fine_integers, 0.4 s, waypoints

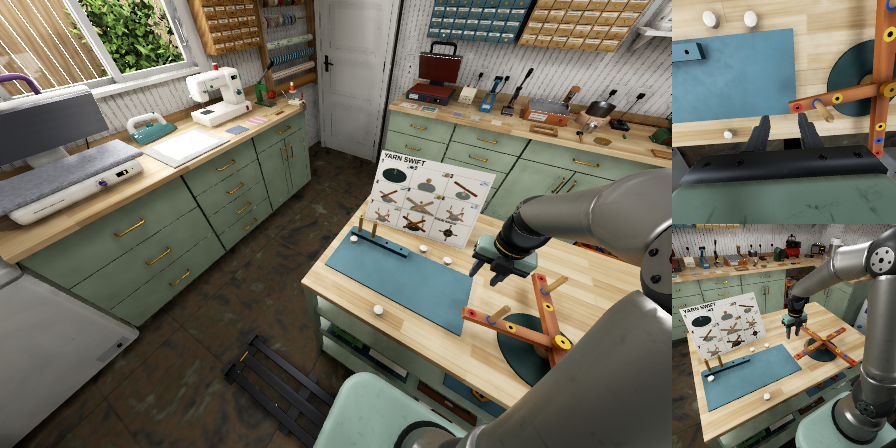R 455 6 207, 0 0 -100, -3 -100 0, 40. Base. Camera 2 190 727, 59 34 -73, 50 -87 0
45457,602,20698,31392,-470,13,4001,0,0,0

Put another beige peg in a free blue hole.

49935,14266,19978,31426,-469,-1,4001,-1,-16,0
